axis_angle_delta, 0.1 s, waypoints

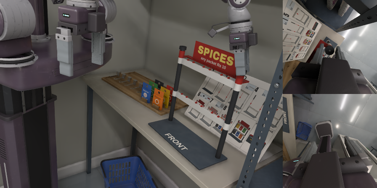R 299 -186 418, 0 1 -100, 0 -100 -1, 94. L 597 251 367, 30 -4 -95, -11 -99 1, 41. Base. Camera 652 -611 601, -39 82 -41, 88 47 10

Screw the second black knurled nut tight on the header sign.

right position: 0.0 0.0 0.0; rotation: -0.75 0.66 0.08 0.5
left position: 0.0 0.0 0.0; rotation: -0.01 -0.01 1.00 12.5
base: 0.0 0.0 0.0
